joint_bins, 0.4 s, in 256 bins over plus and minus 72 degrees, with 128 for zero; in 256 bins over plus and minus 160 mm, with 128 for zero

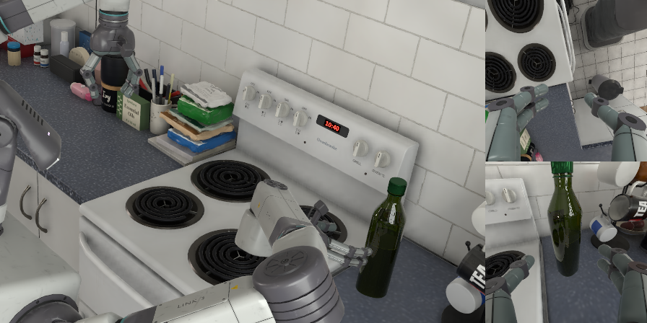R joints -34 138 52 108 -140 64 8, 747 -262 156, 92 -25 -32, -26 -97 0, 94, tips 0 -56 145, 12 55 147, -12 55 147. L joints 154 43 -108 76 -59 116 -162, 525 254 348, -1 0 -100, -96 28 1, 53, tips 0 36 146, 12 -34 147, -12 -34 147. Torso joints 160. Camera -317 -892 964, 66 58 -47, 70 -70 11

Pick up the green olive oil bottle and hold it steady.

118 130 134 110 127 119 120 189 128 128 128 128 128 128 128 128 128 128 128 128 128 128 128 128 108 128 128 128 128 128 128 128 128 128 128
